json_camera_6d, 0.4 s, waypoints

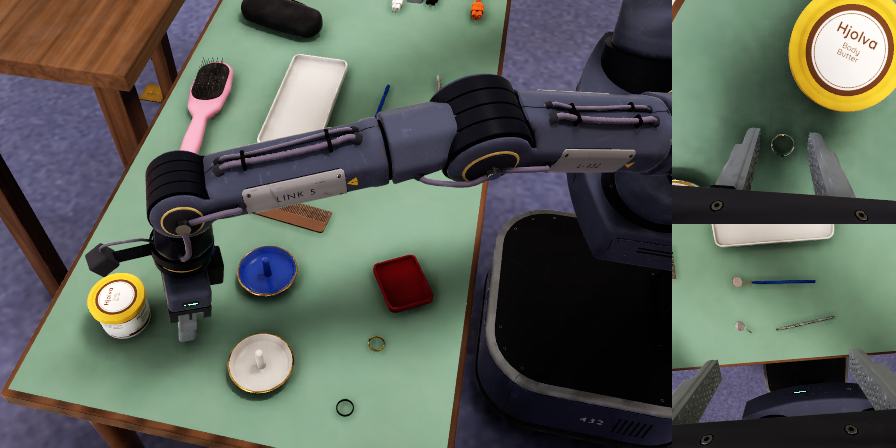R 112 -332 903, 3 62 79, 22 -77 60, 110. L -191 115 878, -15 65 74, -29 -75 60, 40. Camera 775, -2 -62 -79
{"right": {"position": [0.112, -0.332, 0.903], "rotation": [-0.974, -0.159, 0.159, 0.223, -0.771, 0.597], "gripper": 0.110}, "left": {"position": [-0.191, 0.115, 0.878], "rotation": [-0.945, 0.130, -0.300, -0.292, -0.748, 0.596], "gripper": 0.040}}

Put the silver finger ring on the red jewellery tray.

{"right": {"position": [0.112, -0.333, 0.903], "rotation": [-0.974, -0.160, 0.158, 0.223, -0.770, 0.597], "gripper": 0.110}, "left": {"position": [-0.192, 0.122, 0.886], "rotation": [-0.945, 0.130, -0.300, -0.292, -0.748, 0.597], "gripper": 0.040}}
